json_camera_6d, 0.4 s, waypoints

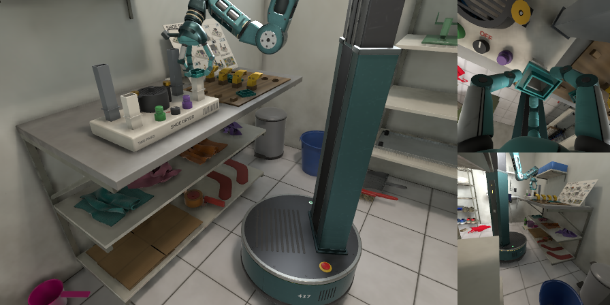R -119 -286 980, 2 86 51, 59 -42 69, 58, tips 0 -32 151, 35 20 152, -34 20 152. Base. Camera 1199, -2 -86 -50
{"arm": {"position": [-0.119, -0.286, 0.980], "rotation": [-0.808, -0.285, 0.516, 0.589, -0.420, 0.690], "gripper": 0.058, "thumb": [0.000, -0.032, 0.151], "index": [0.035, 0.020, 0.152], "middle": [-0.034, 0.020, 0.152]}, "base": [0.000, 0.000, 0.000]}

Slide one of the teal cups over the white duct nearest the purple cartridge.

{"arm": {"position": [-0.119, -0.282, 0.981], "rotation": [-0.808, -0.285, 0.516, 0.589, -0.420, 0.690], "gripper": 0.043, "thumb": [0.000, -0.028, 0.150], "index": [0.019, 0.015, 0.148], "middle": [-0.018, 0.014, 0.148]}, "base": [0.000, 0.000, 0.000]}
